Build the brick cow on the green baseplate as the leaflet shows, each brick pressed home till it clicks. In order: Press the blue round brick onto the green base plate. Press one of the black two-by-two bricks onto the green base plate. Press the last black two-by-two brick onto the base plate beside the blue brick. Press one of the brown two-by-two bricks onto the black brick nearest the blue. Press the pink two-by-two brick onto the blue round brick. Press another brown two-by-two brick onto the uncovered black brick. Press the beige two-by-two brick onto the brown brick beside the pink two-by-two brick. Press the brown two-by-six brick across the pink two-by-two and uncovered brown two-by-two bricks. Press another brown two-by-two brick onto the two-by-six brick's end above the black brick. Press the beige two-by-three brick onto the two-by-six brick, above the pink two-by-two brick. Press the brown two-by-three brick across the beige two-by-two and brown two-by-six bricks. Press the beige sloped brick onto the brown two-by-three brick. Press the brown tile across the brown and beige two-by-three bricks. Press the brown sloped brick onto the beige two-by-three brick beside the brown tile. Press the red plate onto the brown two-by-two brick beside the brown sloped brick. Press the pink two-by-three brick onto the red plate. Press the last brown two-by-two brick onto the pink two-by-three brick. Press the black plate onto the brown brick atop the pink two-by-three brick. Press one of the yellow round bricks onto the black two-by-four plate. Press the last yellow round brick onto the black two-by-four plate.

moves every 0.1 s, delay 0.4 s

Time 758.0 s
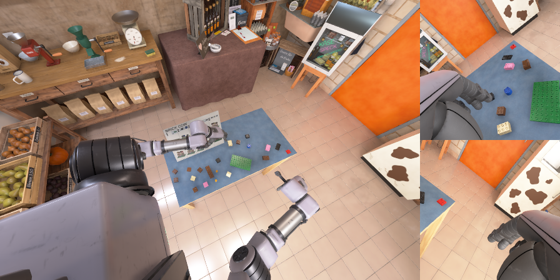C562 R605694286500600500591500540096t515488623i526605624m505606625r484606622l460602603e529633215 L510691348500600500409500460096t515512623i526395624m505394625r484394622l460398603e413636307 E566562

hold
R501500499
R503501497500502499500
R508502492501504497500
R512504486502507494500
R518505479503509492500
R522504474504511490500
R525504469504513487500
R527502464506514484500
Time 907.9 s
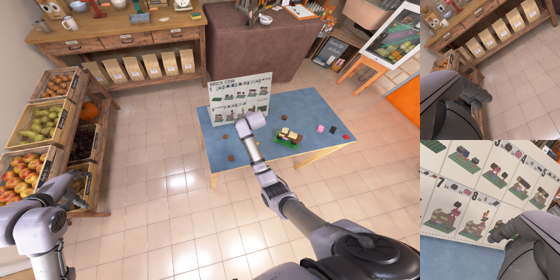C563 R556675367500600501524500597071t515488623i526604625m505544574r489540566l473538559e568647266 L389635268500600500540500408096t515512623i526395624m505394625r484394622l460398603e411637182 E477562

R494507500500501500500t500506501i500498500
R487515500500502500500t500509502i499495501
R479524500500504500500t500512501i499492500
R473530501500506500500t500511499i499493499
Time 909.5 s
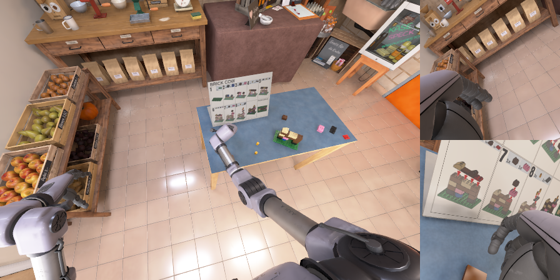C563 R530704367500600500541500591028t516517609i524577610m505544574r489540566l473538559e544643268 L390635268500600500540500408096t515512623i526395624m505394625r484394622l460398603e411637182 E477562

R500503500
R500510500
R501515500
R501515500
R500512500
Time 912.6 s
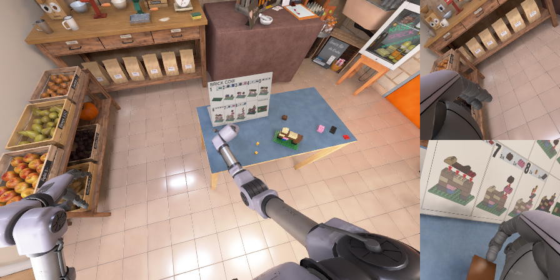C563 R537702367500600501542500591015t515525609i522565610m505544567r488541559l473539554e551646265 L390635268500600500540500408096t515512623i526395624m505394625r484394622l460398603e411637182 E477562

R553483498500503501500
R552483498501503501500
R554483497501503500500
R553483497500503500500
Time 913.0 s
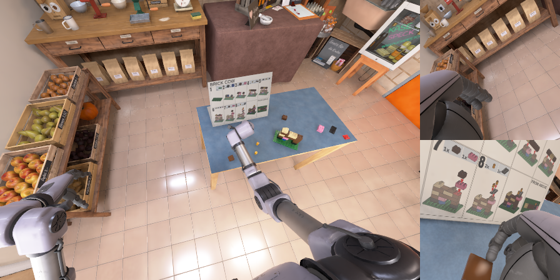C563 R559694366499600501545500590015t515525609i522565610m505545564r488542558l472540552e568648263 L390635268500600500540500408096t515512623i526395624m505394625r484394622l460398603e411637182 E477562

R553483497500503501500
R554483497500503501500
R553484497500503501500
R553483498500503500500
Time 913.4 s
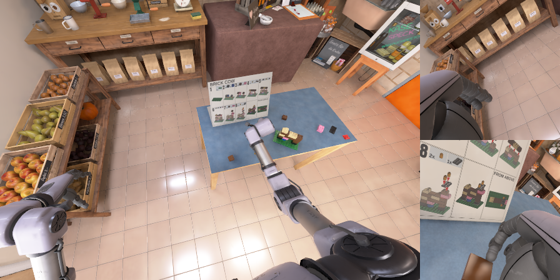C563 R581687365498600502548499587015t515525609i522565610m505545564r488542558l472540552e588646262 L390635268500600500540500408096t515512623i526395624m505394625r484394622l460398603e411637182 E477562

R553483498500503500500
R554487497501503501500
R553496497
R544510497500502500500
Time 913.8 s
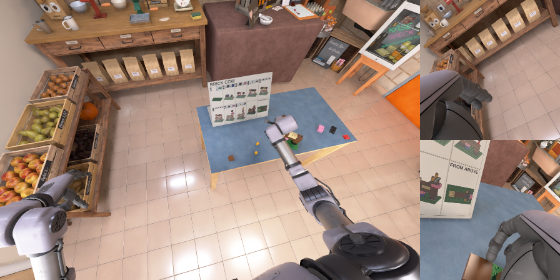C563 R603680364496600502552500585015t515525609i522565610m505545564r488542558l472540552e610637261 L390635268500600500540500408096t515512623i526395624m505394625r484394622l460398603e411637182 E477562

R529526499500502500500
R513532499
R504528499
R500517500
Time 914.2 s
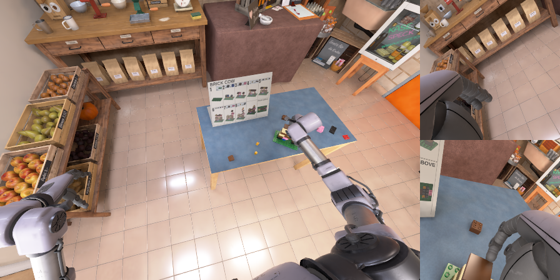C563 R626676363496600503555500584015t515525609i522565610m505545564r488542558l472540552e626625259 L390635268500600500540500408096t515512623i526395624m505394625r484394622l460398603e411637182 E477562

hold
hold
R500500500
hold
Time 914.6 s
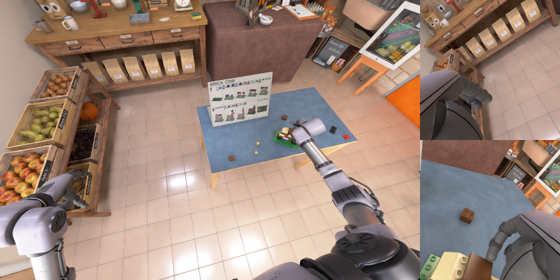C563 R631686363495600503556500583015t515525609i522565610m505545564r488542558l472540552e622628259 L390635268500600500540500408096t515512623i526395624m505394625r484394622l460398603e411637182 E477562

hold
R497491499
R493483498
R481479496
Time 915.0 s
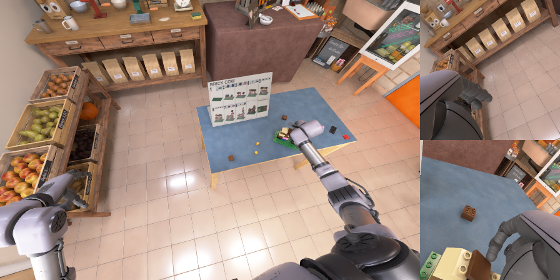C563 R631688363496600503556500583015t515525609i522565610m505545564r488542558l472540552e621630259 L390635268500600500540500408096t515512623i526395624m505394625r484394622l460398603e411637182 E477562

R467482493
R455491490499499499500
R449501489
R452517490499499498500
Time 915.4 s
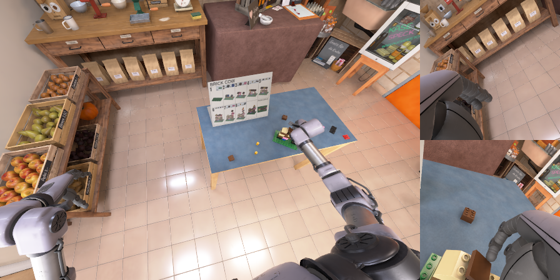C563 R630685363496600503556500583015t515525609i522565610m505545564r488542558l472540552e623628258 L390635268500600500540500408096t515512623i526395624m505394625r484394622l460398603e411637182 E477562

R462531492498499498500
R477540495
R489542498499499499500
R498534500
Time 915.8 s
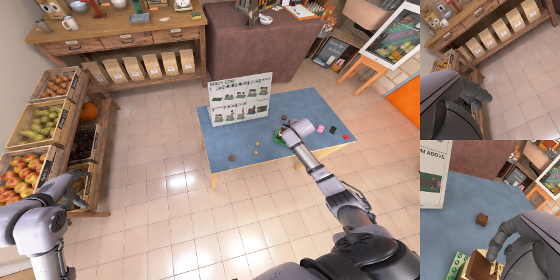C563 R610681358497600503556499583015t515525609i522565610m505545564r488542558l472540552e613638255 L390635268500600500540500408096t515512623i526395624m505394625r484394622l460398603e411637182 E477562

R500525500499500499500
R500516500498500495500
R499510501497500490500
R498508501496501487500
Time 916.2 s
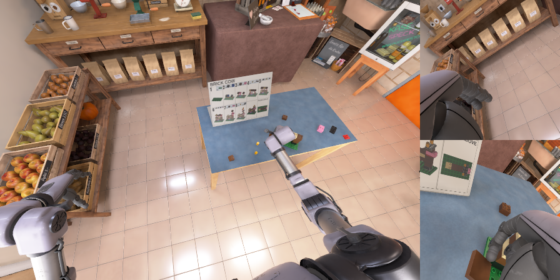C563 R602698356499600500555500584015t515525609i522565610m505545564r488542558l472540552e601645254 L390635268500600500540500408096t515512623i526395624m505394625r484394622l460398603e411637182 E477562

R497508501496501487500
R498508501496501487500
R498509500495501487500
R498509501495501487500
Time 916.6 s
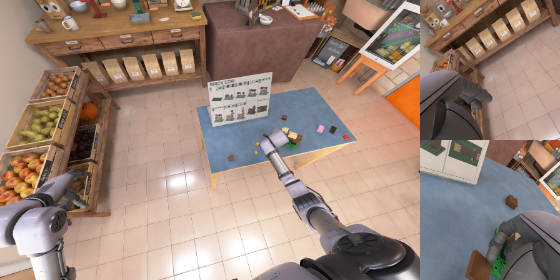C563 R602704356509600497555497584015t515525609i522565610m505545564r488542558l472540552e592647256 L390635268500600500540500408096t515512623i526395624m505394625r484394622l460398603e411637182 E477562

R498509501496500487500
R498508500498500492500
R499507499
R501505500
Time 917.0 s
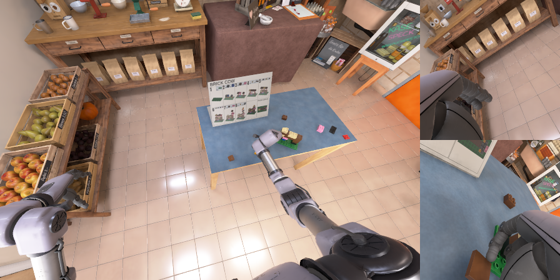C563 R602707356525596492555493583015t515525609i522565610m505545564r488542558l472540552e585648260 L390635268500600500540500408096t515512623i526395624m505394625r484394622l460398603e411637182 E477562

R501504500
hold
hold
hold
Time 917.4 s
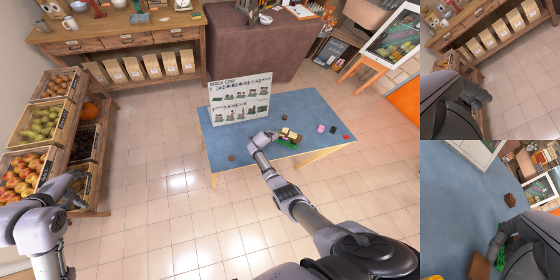C563 R602710356536592488554490583015t515525609i522565610m505545564r488542558l472540552e579648263 L390635268500600500540500408096t515512623i526395624m505394625r484394622l460398603e411637182 E477562

hold
hold
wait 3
Rt501502500i500497499
Rt499500500i500499500
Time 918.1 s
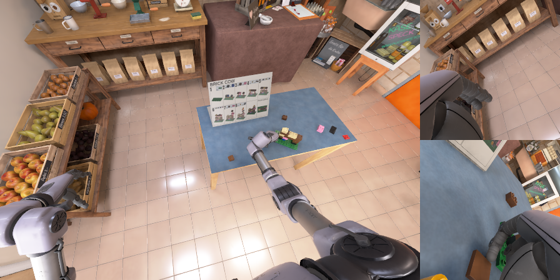C563 R602711356536593488554490583015t515525609i522565610m505545564r488542558l472540552e579648263 L390635268500600500540500408096t515512623i526395624m505394625r484394622l460398603e411637182 E477562

Rt500499500i500501500
hold
Rt500498500i500502500
R501500500t500497500i500505500m500499503r500499502l500499502
Rt500494501i501508500m500499506r500499505l500499504
Rm500500506r500499506l501498505
Rt501498499m500500506r500499505l500499505
Rt501500499m500500504r500499504l500499504
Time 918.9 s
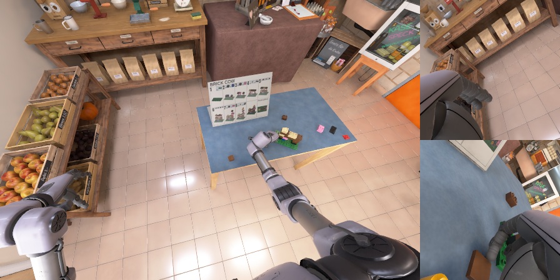C563 R602711356536593488554490583018t515523609i523567610m505544565r488542558l472540552e579648263 L390635268500600500540500408096t515512623i526395624m505394625r484394622l460398603e411637182 E477562

Ri500501499m500499503
Ri500500499m500500502
R500498500
R500495500
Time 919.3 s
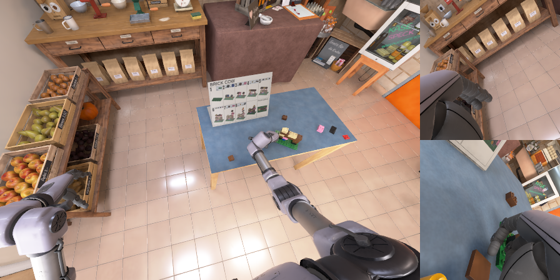C563 R602711356536593488554490583025t515519608i523574610m505544572r489540565l473538558e579648263 L390635268500600500540500408096t515512623i526395624m505394625r484394622l460398603e411637182 E477562

R500492500
R500491500
R500491500501500503500
R500493501503500510500
R500494501505501515500
